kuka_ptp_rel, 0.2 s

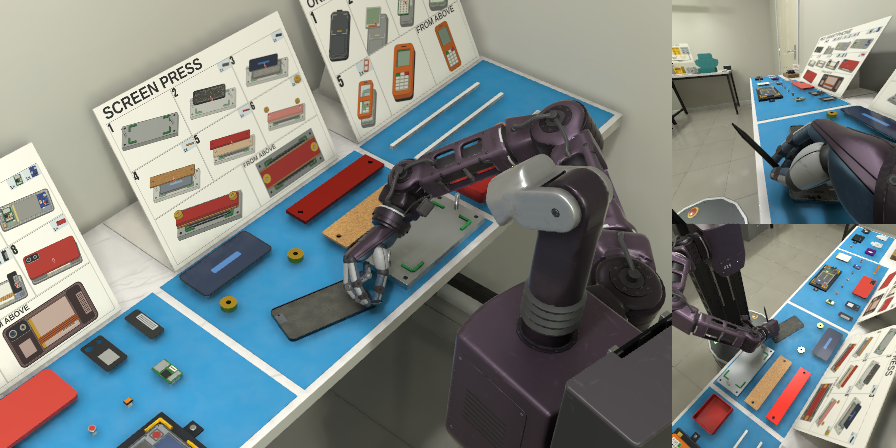R joints 101 38 -129 90 -8 52 128, 421 -49 38, -63 30 -71, 38 92 6, 2, tips 13 32 104, 21 47 105, 4 46 104, -8 34 49, -17 32 45. Torso joints 547. Base. Camera -378 609 1105, 60 -45 -66, -59 -81 0

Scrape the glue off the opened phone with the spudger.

PTP_REL {A1 -1.27, A2 0.96, A3 1.64, A4 0.76, A5 -1.87, A6 -0.41, A7 0.87}
GRIP(0.0)
